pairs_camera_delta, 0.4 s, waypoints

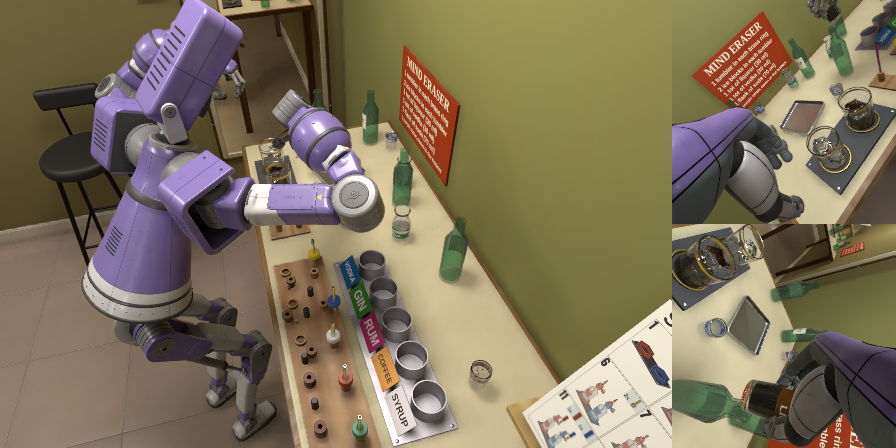R 2 -198 1207, 65 56 51, -14 -57 81, 34, tips 17 21 124, 21 70 126, 4 70 126, -12 68 121. L -349 -427 1466, 4 72 69, -99 -6 13, 40, tips 15 -19 125, 24 -74 125, 6 -75 125, -10 -40 66. Base. Camera 956, -4 -72 -69

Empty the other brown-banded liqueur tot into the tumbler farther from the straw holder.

R: position x=-72 y=-42 z=+60 rotation rx=+0.5 ry=-9.6 rz=-5.0 grip=-15 thumb thumb_x=+1 thumb_y=+34 thumb_z=-11 index index_x=-1 index_y=-21 index_z=-6 middle middle_x=+0 middle_y=-12 middle_z=-4 ring ring_x=+0 ring_y=-4 ring_z=-1 | L: position x=+0 y=+0 z=+0 rotation rx=-0.1 ry=+0.1 rz=+0.0 grip=+1 thumb thumb_x=-1 thumb_y=+0 thumb_z=+0 index index_x=+0 index_y=+0 index_z=+0 middle middle_x=+0 middle_y=+0 middle_z=+0 ring ring_x=+0 ring_y=+0 ring_z=+0 | base forward=+0 left=+0 turn_left=-0.1
